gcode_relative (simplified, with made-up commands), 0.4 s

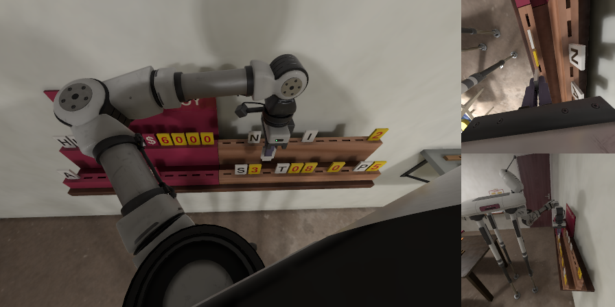R 490 -254 1030, -1 -1 -100, 93 -37 -1, 5. Base. Head -23 52. Camera 239 -29 1428, 56 -24 -79, -39 -92 0

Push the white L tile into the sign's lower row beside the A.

G91 G1 X34.5 Y88.6 Z-0.3 A0.0 B0.0 C0.0 S0.1
